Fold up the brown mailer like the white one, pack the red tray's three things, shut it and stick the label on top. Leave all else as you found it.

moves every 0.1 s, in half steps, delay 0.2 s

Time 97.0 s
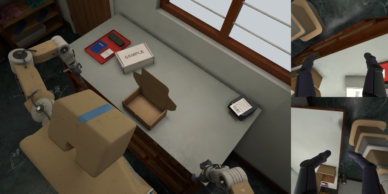C559 R574770312486594531435515425045t500469646i500531646e592682241 L406778444516599501460506592126t500575646i500426646e367690400

L379518476502516506500
L379516479502516506500
L380516481503516508500
L383514481503516508500
L380516481502518509500
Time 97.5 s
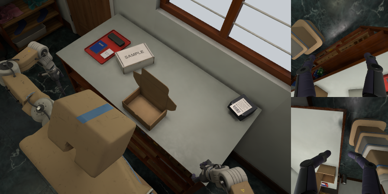C559 R574770312486594531435515425045t500469646i500531646e592682241 L375783439512599500474503596126t500575646i500426646e357695389

L380514481500518507500
L383514481502516506500
L406510486502512506500
L454504492504508505500
hold
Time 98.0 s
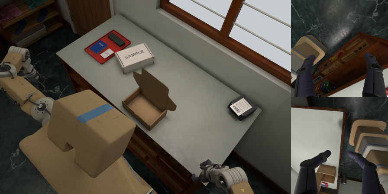C559 R574770312486594531435515425045t500469646i500531646e592682241 L347788435507600500487501599126t500575646i500426646e356694388

L502496499501500502500
hold
hold
B500501498
B499506494
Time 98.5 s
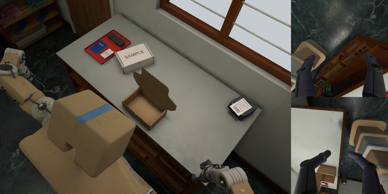C559 R574770312486594531435515425045t500469646i500531646e592682241 L341788434505600500490500600126t500575646i500426646e357694389

B497512487
B495519480
B494526473
B493533467
B492538461
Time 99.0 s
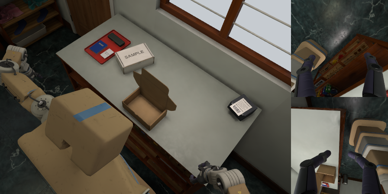C559 R570770310487594532432515428045t500469646i500531646e582682237 L343788442505600500494500600126t500575646i500426646e355694398

B492543455
B491547451
B490551447
B489555443
B489559439
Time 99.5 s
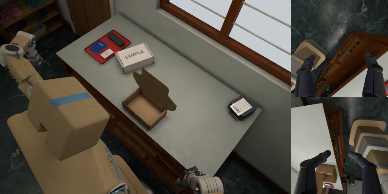C559 R552770305492594533422515440045t500469646i500531646e552682231 L348788471505600499510500600126t500575646i500426646e354694426

B489561437
B489562436
B489562436
B489560438
B489559439
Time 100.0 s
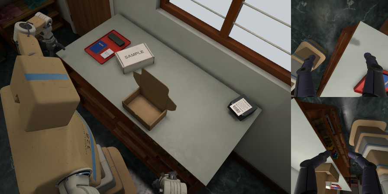C559 R526770303500594534410515458045t500469646i500531646e510682231 L364788509505600498532500595126t500575646i500426646e361694465

B489559439
B490555443
B490551447
B491546452
B491542456
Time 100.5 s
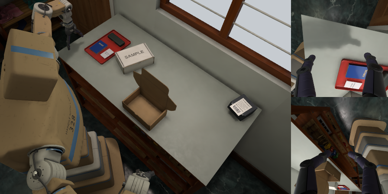C559 R502770306507594533404515478045t500469646i500531646e471682239 L386789543505600497551500586126t500575646i500426646e374694499

B493536462
B494530468
B495524475
B496518482
B498511489
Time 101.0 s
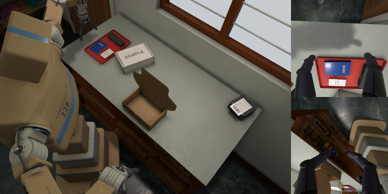C559 R486770311511594532401515492045t500469646i500531646e448682247 L405789561504600496562500578126t500575646i500426646e385694518

hold
hold
hold
hold
hold
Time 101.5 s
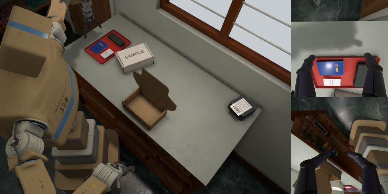C559 R484770312512594532401515495045t500469646i500531646e445682249 L409788564504600497565500576126t500575646i500426646e387694521

hold
hold
hold
E504500
E523500
E555500
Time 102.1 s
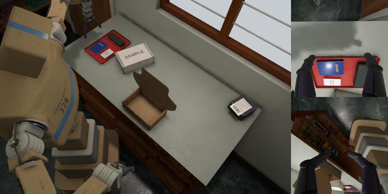C559 R484770312512594532401515495045t500469646i500531646e445682249 L409788564504600496564500576126t500575646i500426646e387694521

E589500
E613500
E620500
E606500
E573500
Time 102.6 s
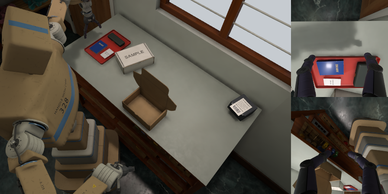C559 R484770312512594532401515495045t500469646i500531646e445682249 L409788564504600496564500576126t500575646i500426646e387694521

hold
hold
hold
hold
hold
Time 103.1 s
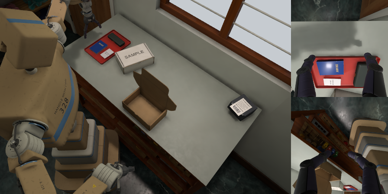C559 R484770312512594532401515495045t500469646i500531646e445682249 L409788564504600496564500576126t500575646i500426646e387694521

hold
L512500466
L526502438
L533500423
L535498421
L533500423
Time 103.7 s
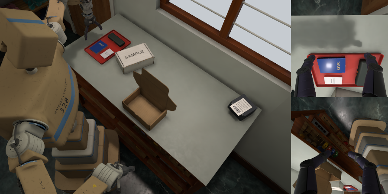C559 R484770312512594532401515495045t500469646i500531646e445682249 L413789556504600497564500576126t500575646i500426646e380695520

L532500427e484512496
L520500452e494510497
L506498480
hold
hold
